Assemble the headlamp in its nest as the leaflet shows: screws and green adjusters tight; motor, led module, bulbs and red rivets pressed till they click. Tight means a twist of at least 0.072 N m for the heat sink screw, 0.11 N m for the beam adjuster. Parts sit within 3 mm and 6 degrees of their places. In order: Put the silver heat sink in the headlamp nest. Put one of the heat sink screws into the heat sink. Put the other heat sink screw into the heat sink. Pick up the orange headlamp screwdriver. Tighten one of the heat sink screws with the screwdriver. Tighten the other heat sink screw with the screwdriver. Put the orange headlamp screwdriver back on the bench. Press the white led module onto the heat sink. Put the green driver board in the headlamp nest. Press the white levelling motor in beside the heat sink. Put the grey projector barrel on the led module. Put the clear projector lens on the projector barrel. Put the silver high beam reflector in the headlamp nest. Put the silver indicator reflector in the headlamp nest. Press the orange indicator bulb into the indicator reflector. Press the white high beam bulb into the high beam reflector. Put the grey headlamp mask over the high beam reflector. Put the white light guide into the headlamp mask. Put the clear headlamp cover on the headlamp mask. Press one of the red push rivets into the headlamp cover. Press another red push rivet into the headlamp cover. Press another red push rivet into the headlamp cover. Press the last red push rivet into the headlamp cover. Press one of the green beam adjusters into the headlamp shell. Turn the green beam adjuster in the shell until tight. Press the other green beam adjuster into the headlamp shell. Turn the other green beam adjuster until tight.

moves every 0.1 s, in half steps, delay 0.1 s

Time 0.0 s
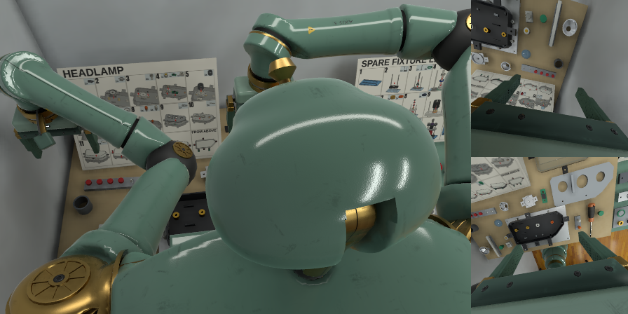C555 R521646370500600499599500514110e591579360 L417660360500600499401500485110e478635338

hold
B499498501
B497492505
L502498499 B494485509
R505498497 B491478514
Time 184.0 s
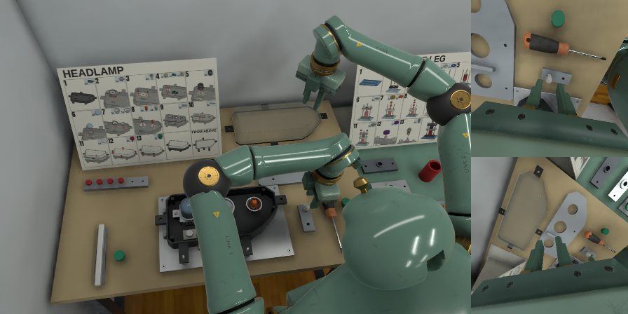C555 R561677419500600500580500440024e621630378 L562707360499600500512500401028e494648337

hold
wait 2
L498512499
L494526498
L494536498
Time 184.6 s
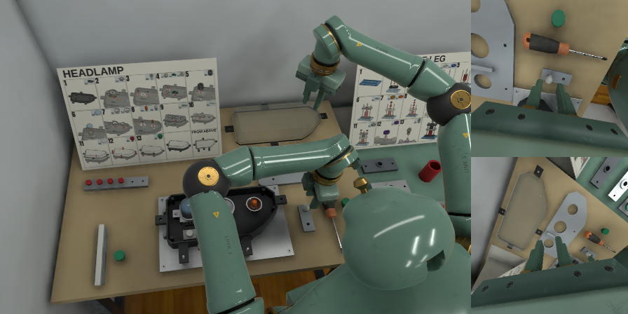C555 R562677419500600500580500440024e621630378 L562708360500600500512500401028e494648337

L496538499501502498500
L498532499
L498520499
L501510498
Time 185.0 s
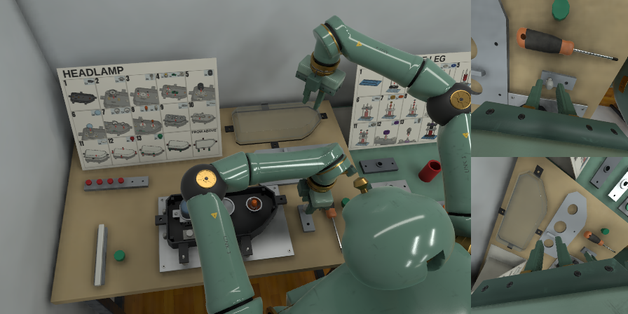C555 R561677419500600500580500440024e621630378 L561716360500600500511500401028e492653338

hold
hold
hold
L500498500500500500472
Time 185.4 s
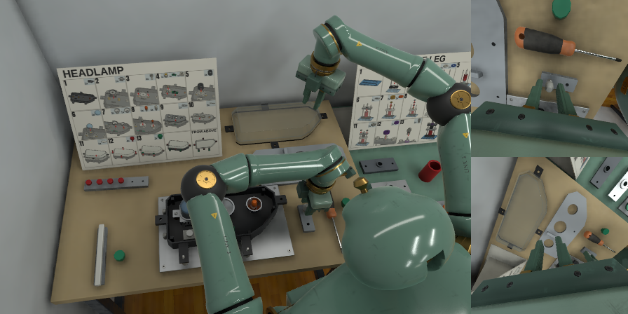C555 R561677419500600500580500440024e621630378 L561717360500600500511500401028e492654338

hold
hold
L501500498
L499490498
L499472498
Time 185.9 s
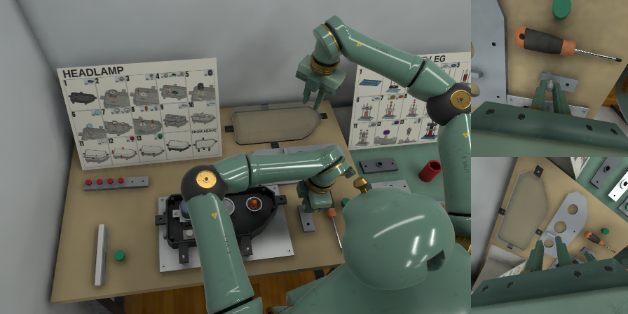C555 R561677419500600500580500440024e621630378 L561717360500600500511500401015e492654338

L488454498
L471442498500498500500
L443440496
L412450493
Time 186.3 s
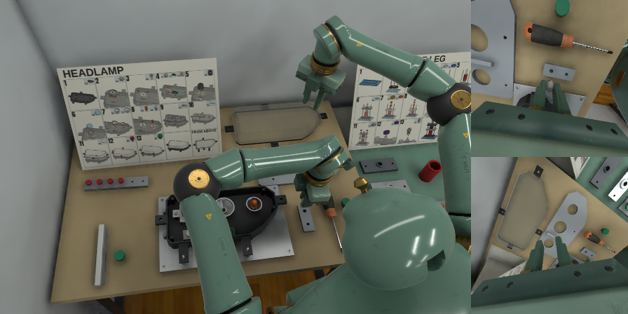C555 R562677419500600500580500440024e621630378 L556707360501600500512500401015e489648335

L390462492
L379476493498498501500
L377484493
L379488491499498502500
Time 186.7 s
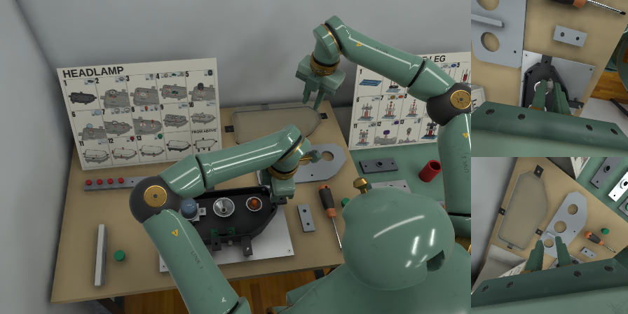C555 R561677419500600500580500440024e621630378 L533700359501600500512500401015e472643324

L386494491499498502500
L400502493
L422514496
L444528498
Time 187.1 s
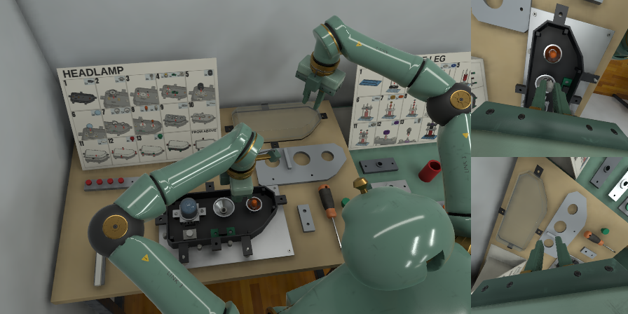C555 R561677419500600500580500440024e621630378 L508700358501600500513500401015e455644307

L470532497
L488528498
L498518499
hold
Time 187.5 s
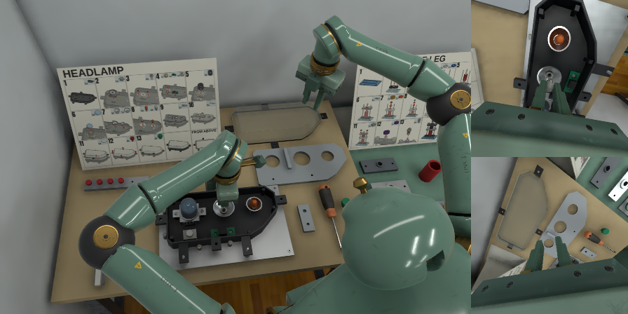C555 R561677419500600500580500440024e621630378 L504706358500600500513500401015e453647306

hold
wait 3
L501506498
L502514499
L502520501
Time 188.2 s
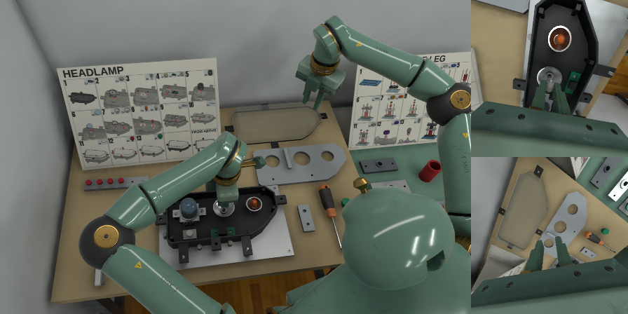C555 R561677419500600500580500440024e621630378 L504707358500600500513500401015e453648306

L500522500
L501524498
L501524498
L501520498
